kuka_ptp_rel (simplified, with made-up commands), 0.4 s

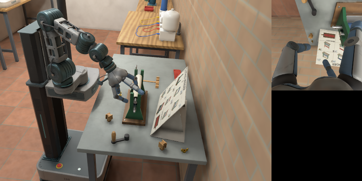R joints 94 -73 -13 132 -11 24 -61, 443 -250 1036, 62 -5 -78, 53 76 38, 63, tips 0 -39 158, 124 0 139, 0 43 158, -124 0 138. Torso joints 569. Base. Camera 571 -1192 1693, -9 83 -55, 99 15 5

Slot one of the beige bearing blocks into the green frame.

PTP_REL {A1 1.36, A2 5.04, A3 14.53, A4 -14.04, A5 0.70, A6 -1.51, A7 -7.12}
GRIP(43.1)
SET_thumb({thumb_x 0.0, thumb_y 4.3, thumb_z -2.0})
SET_middle({middle_x 0.0, middle_y -9.0, middle_z -3.0})
SET_ring({ring_x 1.0, ring_y 0.0, ring_z 0.6})
